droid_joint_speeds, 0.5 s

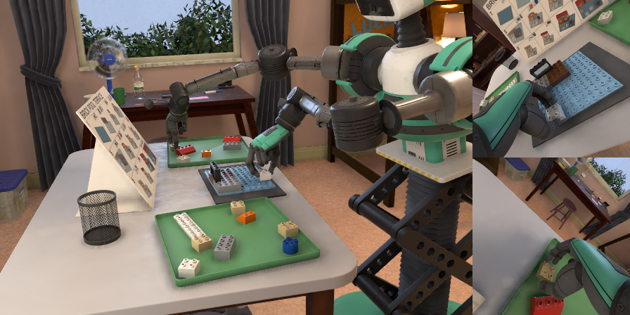R joints 109 49 -120 49 71 -75 96, 616 -575 33, -1 -1 -100, 2 -100 1, 42, tips 15 18 125, 23 75 125, 6 75 125, -10 40 66, -22 39 60. L joints 92 4 -93 105 42 -94 98, 433 -137 43, 1 -2 -100, -100 4 -1, 25, tips 16 -27 124, 23 -67 125, 6 -67 125, -10 -43 56, -22 -41 51. Torso joints 172. Base. Camera 830 966 459, -26 -92 -30, -96 29 -4

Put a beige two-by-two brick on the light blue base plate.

[-0.03, -0.02, 0.01, -0.03, 0.00, 0.02, 0.00, 0.75, 0.000, 0.012, 0.000, 0.000, -0.015, 0.000, 0.000, -0.015, 0.000, 0.000, 0.000, 0.000, 0.000, 0.000, 0.000, -0.03, 0.00, -0.03, -0.01, -0.04, 0.03, 0.01, 0.89, 0.000, 0.000, 0.000, 0.000, 0.000, 0.000, 0.000, 0.000, 0.000, 0.000, 0.000, 0.000, -0.001, -0.002, 0.000, 0.000, 0.000, 0.000, 0.000]
